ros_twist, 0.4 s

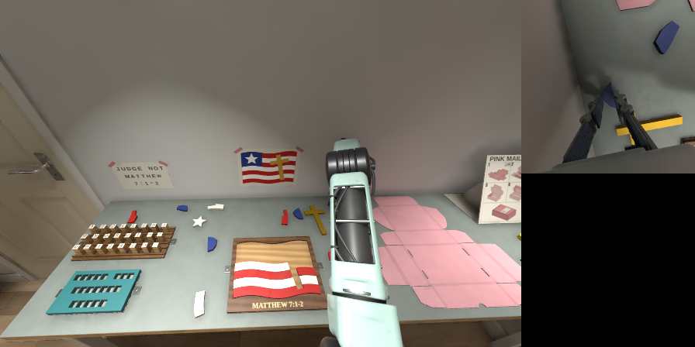R 667 -212 841, 0 -2 -100, -99 -16 1, 24. Base. Camera 7 135 1491, 80 0 -60, 0 -100 0

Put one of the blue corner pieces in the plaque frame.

twist: {linear: {x: -0.123, y: 0.171, z: 0.103}, angular: {x: 0.00, y: -0.01, z: -0.05}}
gripper: {position: 0.015}
cmd_vel: {linear: {x: 0.000, y: 0.000}, angular: {z: 0.000}}
